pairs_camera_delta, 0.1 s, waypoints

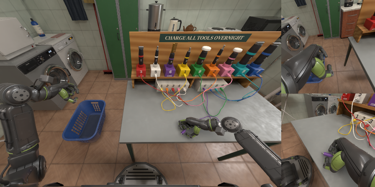R 250 228 550, -44 78 43, -56 -62 55, 12, tips 17 28 107, 17 67 108, 7 43 75, -10 40 66, -21 39 60. L -335 17 507, 44 50 75, 28 72 -64, 17, tips 17 -25 106, 17 -69 107, 6 -44 74, -10 -40 66, -22 -39 59. Base. Head 0 46. Camera 556, 0 -70 -72

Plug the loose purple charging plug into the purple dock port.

R: position x=+0 y=+5 z=+4 rotation rx=+0.0 ry=+0.0 rz=-0.1 thumb thumb_x=+0 thumb_y=+0 thumb_z=+0 index index_x=+1 index_y=+0 index_z=+0 middle middle_x=+0 middle_y=+0 middle_z=+0 ring ring_x=+0 ring_y=+0 ring_z=+0 little little_x=+0 little_y=+0 little_z=+0 | L: position x=+1 y=+0 z=+1 rotation rx=+0.0 ry=-0.5 rz=-0.8 grip=+1 thumb thumb_x=+0 thumb_y=+1 thumb_z=+1 index index_x=+0 index_y=+0 index_z=+0 middle middle_x=+0 middle_y=+0 middle_z=-1 ring ring_x=+0 ring_y=+0 ring_z=+0 little little_x=+0 little_y=+0 little_z=-1 | base forward=+0 left=+0 turn_left=+0.0 | head pan=-0.1 tilt=-0.1
